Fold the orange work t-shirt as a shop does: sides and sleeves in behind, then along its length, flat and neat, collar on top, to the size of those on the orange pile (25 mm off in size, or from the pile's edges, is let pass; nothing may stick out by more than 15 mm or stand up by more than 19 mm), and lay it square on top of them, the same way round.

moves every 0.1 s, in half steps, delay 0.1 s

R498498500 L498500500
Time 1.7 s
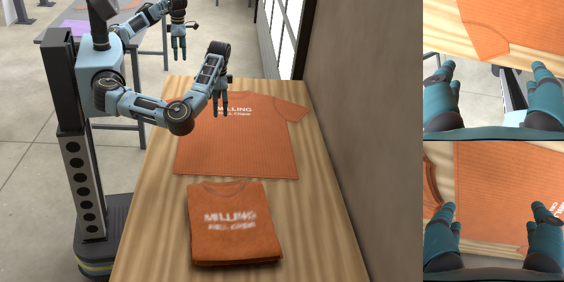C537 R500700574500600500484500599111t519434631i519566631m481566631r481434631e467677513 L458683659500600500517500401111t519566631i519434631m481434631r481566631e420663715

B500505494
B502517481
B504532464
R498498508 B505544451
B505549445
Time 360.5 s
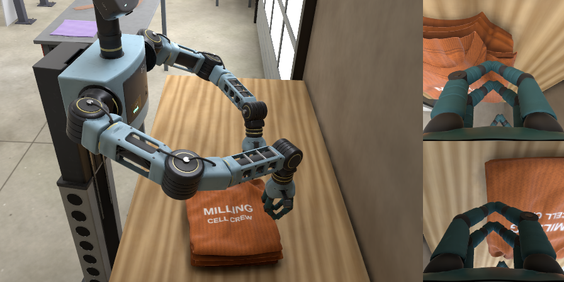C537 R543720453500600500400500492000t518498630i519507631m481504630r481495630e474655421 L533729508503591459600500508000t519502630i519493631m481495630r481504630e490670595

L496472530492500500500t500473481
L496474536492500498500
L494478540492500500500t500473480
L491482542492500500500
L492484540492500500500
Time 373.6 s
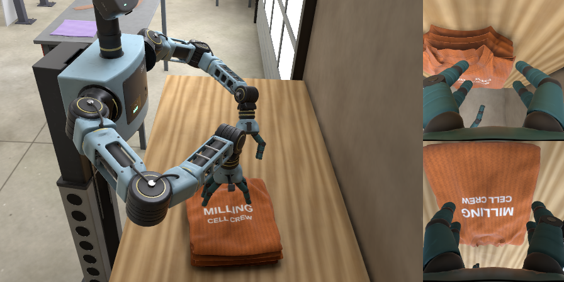C537 R505711459500600500400500492111t518434631i519566631m481566631r481434631e457653399 L528723522504582443600501508069t519540631i519455631m481456631r481541631e479666613

L521504456504500498500t500495500i500505500m500505500r500495500
L519506456504498498500t500495500i500505500m500505500r500495500
L519508456504498498500t500495500i500505500m500505500r500495500
L517510456504498500500t500495500i500505500m500505500r500495500
L513512456504500500500t500495500i500505500m500505500r500495500
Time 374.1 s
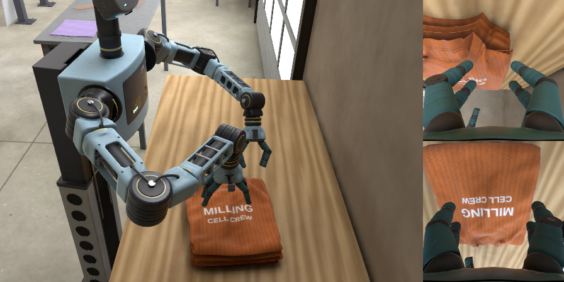C537 R505711459500600500400500492111t518434631i519566631m481566631r481434631e457653399 L533724513504584446600500508055t519533631i519462631m481463631r481534631e485669604

L510514460504500500500t500495500i500505500m500505500r500495500
L506514466504500498500t500495500i500505500m500505500r500495500
L502514472504500498500t500495500i500505500m500505500r500495500
L500514480504500498500t500495500i500505500m500505500r500495500
L498516484t500495500i500505500m500505500r500495500
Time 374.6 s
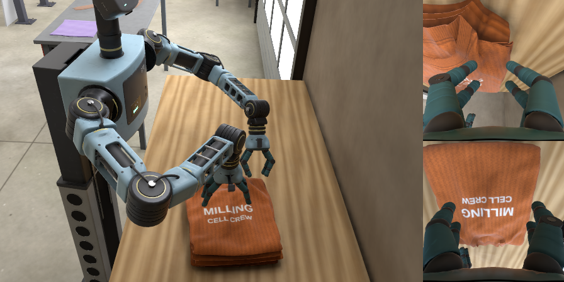C537 R505712459500600500400500492111t518434631i519566631m481566631r481434631e457653399 L535728505504586448600500508041t519526631i519468631m481470631r481528631e489671596

L498518490502498500500t500495500i500505500m500505500r500495500
L498516492t500495500i500505500m500506500r500495500
L498512494502500500500t500495500i500506500m500506500r500495500
Lt500495500i500506500m500506500r500495500
Lt500495500i500506500m500506500r500495500
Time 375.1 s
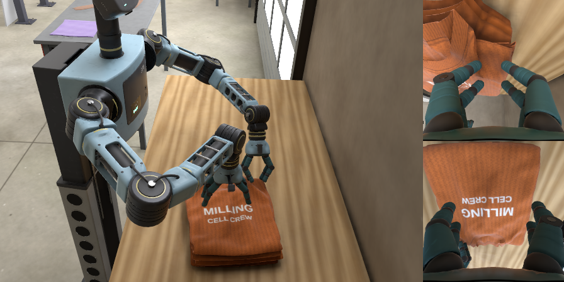C537 R505712459500600500400500492111t518434631i519566631m481566631r481434631e457653399 L535731503504586450600500508027t519518631i519475631m481477631r481521631e489673593

L496500500t500495500i500506500m500506500r500495500
Lt500495500i500506500m500506500r500495500
Lt500495500i500506500m500506500r500495500
Lt500495500i500506500m500506500r500495500
Lt500495500i500506500m500506500r500495500
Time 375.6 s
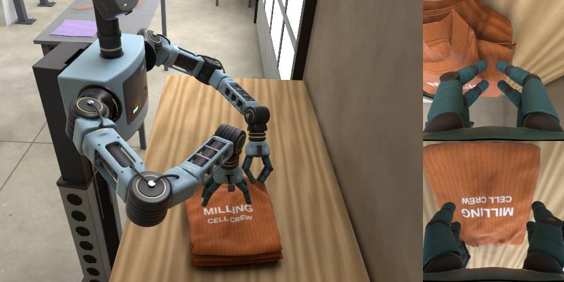C537 R505712459500600500400500492111t518434631i519566631m481566631r481434631e457653399 L535732503504587450600500508011t519511631i519484631m481485631r481514631e489673592

L498502500t500495500i500506500m500506500r500495500
L498504500t500495500i500506500m500506500r500495500
L498506500t500498500i500506500m500506500r500495500
L498508500t500499500i500506500r500496500
L498510500t500494497i500511495m500510495r500491496
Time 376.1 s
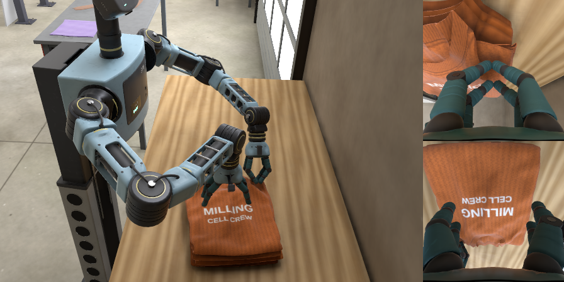C537 R505712459500600500400500492111t518434631i519566631m481566631r481434631e457653399 L535732503504587450600500508000t519505632i519491632m481493632r481507631e489673592

L498510502t500485492i500523487m500522487r500478488
L498510502t500472481i500537470m500537470r500463471
L498508502t500469478i500541464m500540464r500459464
hold
L498502500
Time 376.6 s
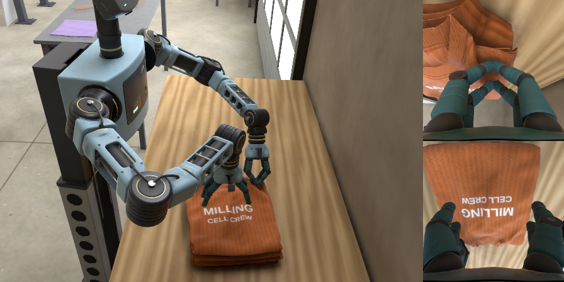C537 R505712459500600500400500492111t518434631i519566631m481566631r481434631e457653399 L535735503504587450600500508000t519503630i519494631m481496630r481505631e489674592

Lt500471479r500461465
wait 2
L498500502
L498502502
L500502502
L504502504
L506500506
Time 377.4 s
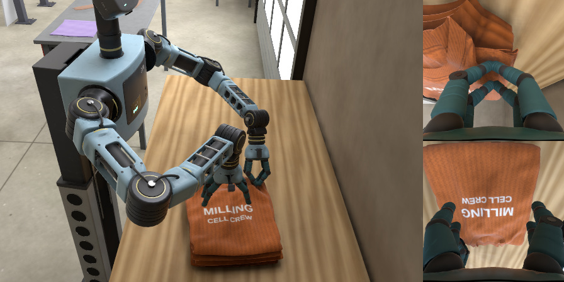C537 R505712459500600500400500492111t518434631i519566631m481566631r481434631e457653399 L535735503504587450600500508000t519503630i519494631m481496630r481505630e489674591

L508500506
L510500508
L510500508
L510500508
L506498506
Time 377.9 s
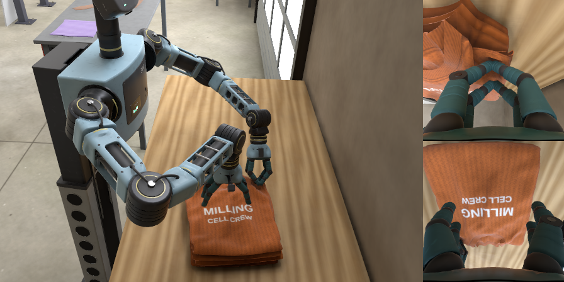C537 R505711459500600500400500492111t518434631i519566631m481566631r481434631e457653399 L537735504503587450600500508000t519503630i519494631m481496630r481505630e489674591

L504498504
hold
hold
hold
hold
L498490500
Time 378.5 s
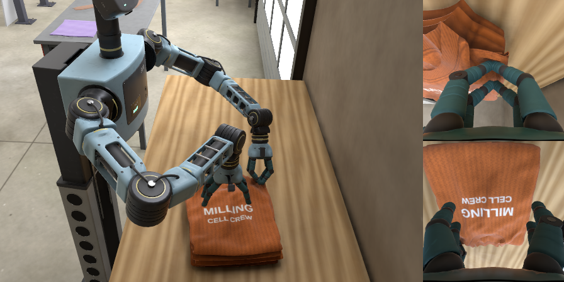C537 R505711459500600500400500492111t518434631i519566631m481566631r481434631e457653399 L538735505504587450600500508000t519503630i519494631m481496630r481505630e489674591

L498480502
L498466504
L496458506
L496454508
L494456512
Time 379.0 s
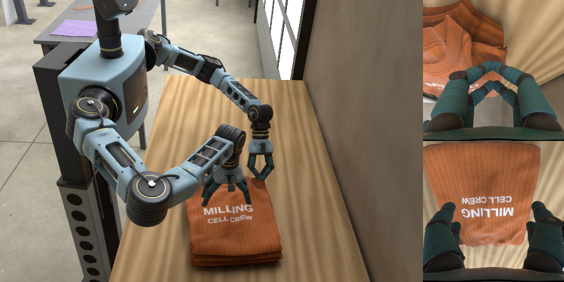C537 R505712459500600500400500492111t518434631i519566631m481566631r481434631e457653399 L538730505504587450600500508000t519503630i519494631m481496630r481505630e490672593

L492460520
L486464528t500472479
L482468538
L477472546
L473476552
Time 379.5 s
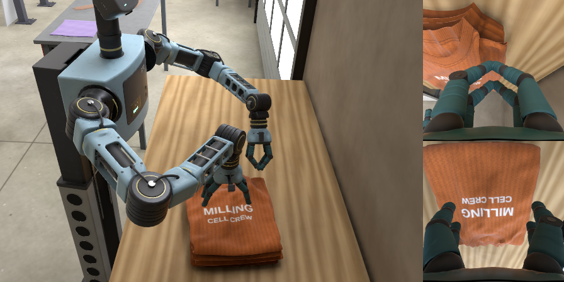C537 R505712459500600500400500492111t518434631i519566631m481566631r481434631e457653399 L536722510504587450600500508000t519503630i519494631m481496630r481505630e489669598

L471482556
L473488550
L480492540
L486496524
L492498512
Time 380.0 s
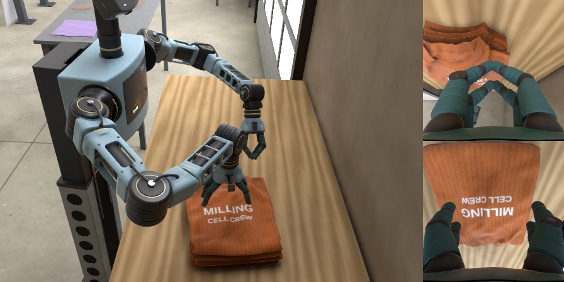C537 R505711459500600500400500492111t518434631i519566631m481566631r481434631e457653399 L532719520504586450600500508000t519503630i519494631m481496630r481505630e483666608

hold
hold
hold
R506500502
R514500506
R526500510
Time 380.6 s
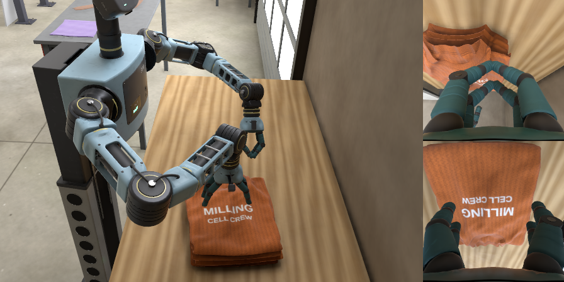C537 R505712459500600500400500492111t518434631i519566631m481566631r481434631e457653399 L531719521504587450600500508000t519503630i519494631m481496630r481505630e482665609

R534498512
R538498514
R540498516
R542500517
R542500517
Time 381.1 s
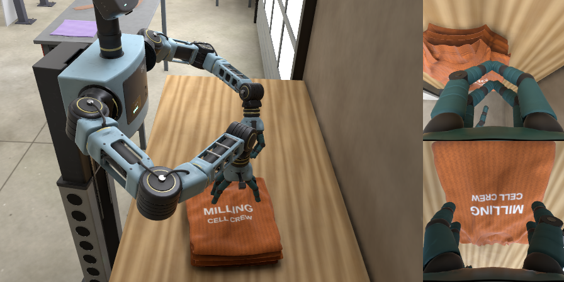C537 R513712462499600500400499492111t518434631i519566631m481566631r481434631e462654404 L531719521504587450600500508000t519503630i519494631m481496630r481505630e482665609

R542500517
R540498516
R534498512
R526498510
hold
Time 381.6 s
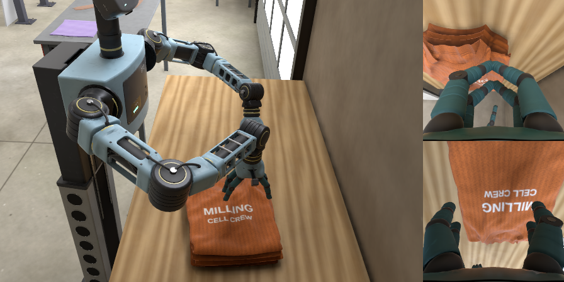C537 R522712465499600500400499492111t518434631i519566631m481566631r481434631e468654410 L531719521504587450600500508000t519503630i519494631m481496630r481505630e482665609

R506498502
hold
hold
hold
R498500498 L498500494504500500500
R498500496 L498500488506500500500
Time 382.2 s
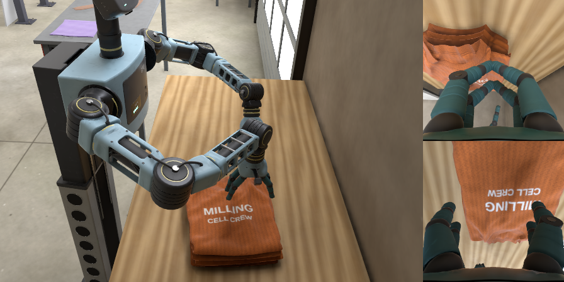C537 R523712465500600500400500492111t518434631i519566631m481566631r481434631e469654412 L531719521504587450600500508000t519503630i519494631m481496630r481505630e483665609

R498500492 L496502478512500500500
R498498488 L494504470516498502500
R498498486 L492506462522498500500
R498496484 L493508456526500500500
R498496482 L491510454528500500500
